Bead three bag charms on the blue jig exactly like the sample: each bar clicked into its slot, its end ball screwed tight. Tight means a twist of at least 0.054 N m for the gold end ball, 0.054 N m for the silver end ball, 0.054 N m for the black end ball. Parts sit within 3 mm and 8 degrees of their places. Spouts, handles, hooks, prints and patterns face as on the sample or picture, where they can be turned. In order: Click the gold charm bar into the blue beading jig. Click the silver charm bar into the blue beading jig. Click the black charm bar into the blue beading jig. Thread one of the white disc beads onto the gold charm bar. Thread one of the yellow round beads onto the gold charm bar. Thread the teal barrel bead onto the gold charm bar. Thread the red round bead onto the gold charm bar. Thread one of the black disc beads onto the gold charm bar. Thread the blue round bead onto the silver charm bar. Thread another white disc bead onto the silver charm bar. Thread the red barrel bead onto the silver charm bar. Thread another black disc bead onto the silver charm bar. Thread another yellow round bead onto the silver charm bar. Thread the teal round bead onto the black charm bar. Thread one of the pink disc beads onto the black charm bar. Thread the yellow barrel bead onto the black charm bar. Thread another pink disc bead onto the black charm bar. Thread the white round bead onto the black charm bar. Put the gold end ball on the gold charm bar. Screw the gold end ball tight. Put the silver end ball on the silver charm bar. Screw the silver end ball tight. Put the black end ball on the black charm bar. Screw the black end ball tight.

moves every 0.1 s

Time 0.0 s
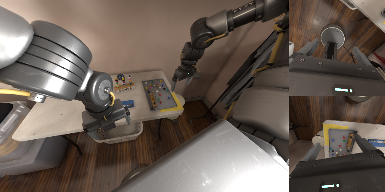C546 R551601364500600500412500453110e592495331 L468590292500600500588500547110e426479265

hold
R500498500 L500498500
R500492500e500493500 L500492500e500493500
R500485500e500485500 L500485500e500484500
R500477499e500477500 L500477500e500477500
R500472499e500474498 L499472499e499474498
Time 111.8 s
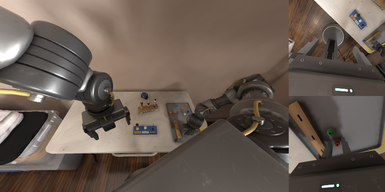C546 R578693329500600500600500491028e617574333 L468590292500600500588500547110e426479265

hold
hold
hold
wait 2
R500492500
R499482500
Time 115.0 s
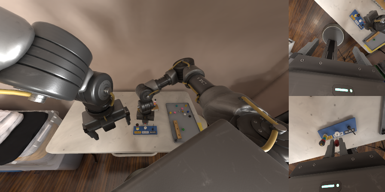C546 R499663336500600500600500491015e548569361 L468591292500600500588500547110e426479265

R501507499
R500508500
R500512500
R500517500
R500524500
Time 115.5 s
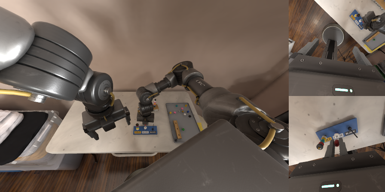C546 R499670336500600500600500491015e548573360 L468591292500600500588500547110e426479265

R499529500
R500526499
R500518500
R500509500
hold
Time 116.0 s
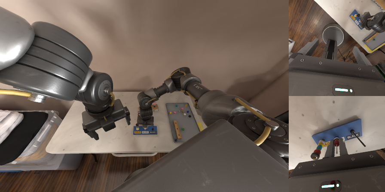C546 R499680336500600500600500491015e548580358 L468591292500600500588500547110e426479265

hold
hold
R500499500500500500512
hold
hold
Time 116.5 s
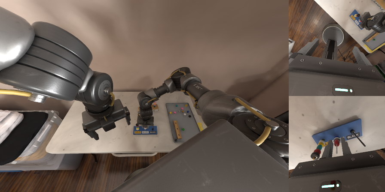C546 R499679336500600500600500491027e548580358 L468591292500600500588500547110e426479265

R500500500
R500496500
R500488500
R500475500e500482505
R500462500e500472507
R503454501e504466508
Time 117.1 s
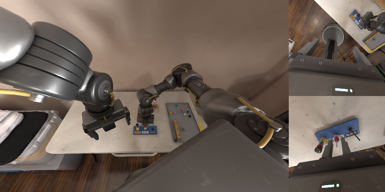C546 R499671336500600500600500491027e548574360 L468590292500600500588500547110e426479265

R510454503500501500500e512464507
R523466507500502500500e522465505
R536484511500503500500e535474502
R547502515499504499500
R553511517499504500500
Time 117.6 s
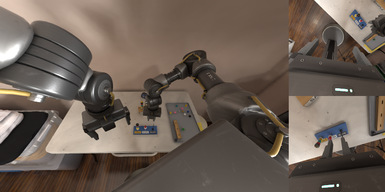C546 R512657340500600500599500488027e562560362 L468590292500600500588500547110e426479265

R555516518500504500507
R556517517500504500500
R555517517500504500500
R555517517500504500500
R555517518500504500500
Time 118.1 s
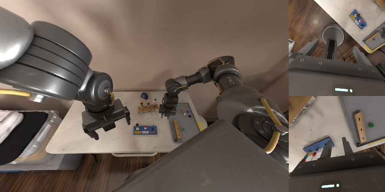C546 R539666349500600500598500481034e591564353 L468590292500600500588500547110e426479265

R555517518500504500500
R555518518500504500500
R554517518501504500500
R554517518501504500500
R555516518501504500500
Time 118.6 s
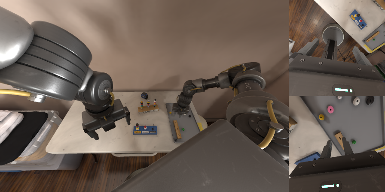C546 R566674358500600500597500474034e610565342 L468590292500600500588500547110e426479265

R555517517500504500500
R554517517500503500500
R553516517500503499500e509500492
R549515516500503499500
R538511513501503500500
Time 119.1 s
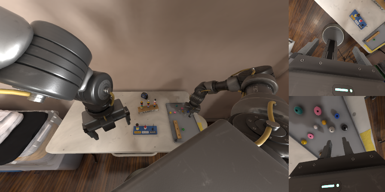C546 R592682366500600499595500469034e617565336 L468590292500600500588500547110e426479265

R527508508
R515504505501502500500
R506502502
hold
hold
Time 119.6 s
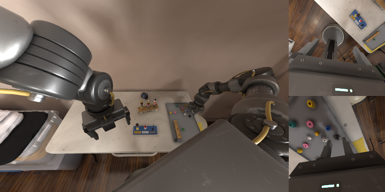C546 R600685369500600500594500466034e618566335 L468590292500600500588500547110e426479265

hold
R500509500
R500518499
R500522499
R500519500
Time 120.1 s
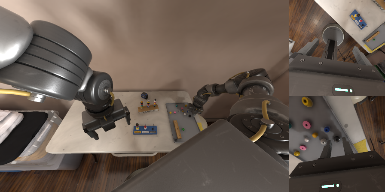C546 R600689369500600500594500466034e615569336 L468590292500600500588500547110e426479265

R500512500
hold
hold
hold
R500499500500500500466
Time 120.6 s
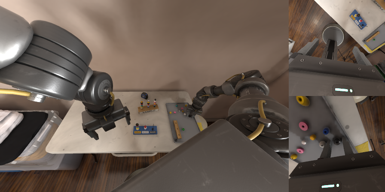C546 R600693369500600500594500466034e614571337 L468590292500600500588500547110e426479265

hold
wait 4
R500500500
hold
hold
hold
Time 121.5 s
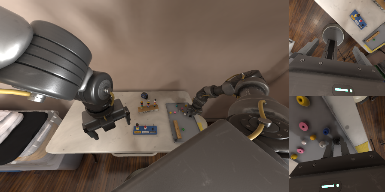C546 R600693369500600500594500466021e614571337 L468590292500600500588500547110e426479265

R500492500
R499482499
R495469498
R488463496
R474464492
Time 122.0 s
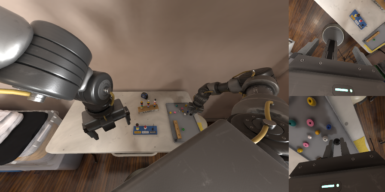C546 R598683368500600501594500466021e618566334 L468590292500600500588500547110e426479265

R460472487
R450481484e491494510
R445486483
R444488482
R444489481
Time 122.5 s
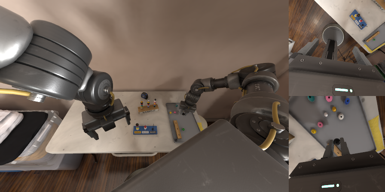C546 R577673362500600501594500466021e615563338 L468590292500600500588500547110e426479265

R444489482
R444488482
R444488482
R444489481e455500527
R445489482e451500526
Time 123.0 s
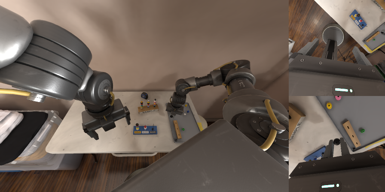C546 R547667352500600501594500466021e599564349 L468590292500600500588500547110e426479265

R444488482
R444489482
R444491482
R444494482
R444496482
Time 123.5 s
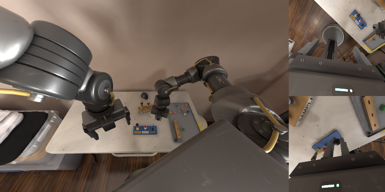C546 R523663344500600500594500466021e571566359 L468590292500600500588500547110e426479265

R448499483e440503507
R454501484
R466501488
R478501492
R490500497
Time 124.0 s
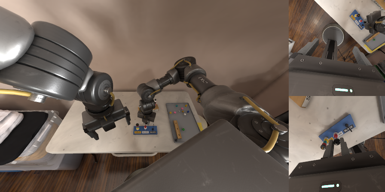C546 R500663336500600500594500466021e549568361 L468590292500600500588500547110e426479265

hold
R500500500
hold
hold
R500502500
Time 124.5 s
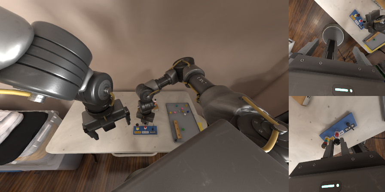C546 R499663336500600500594500466021e548568361 L468590292500600500588500547110e426479265

R500505500
R500507500
R500508500
R500513500
R500518500
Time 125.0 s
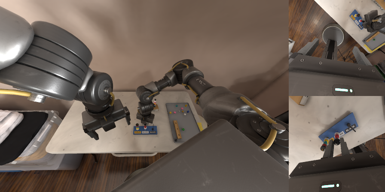C546 R499668336500600500594500466021e548571360 L468590292500600500588500547110e426479265

R500520499
R500517500
R501511500
R500504500
hold
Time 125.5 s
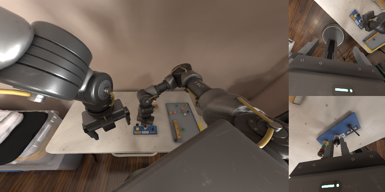C546 R499674336500600500594500466021e548576359 L468590292500600500588500547110e426479265

hold
hold
R500500500500500500512
hold
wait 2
R500498500
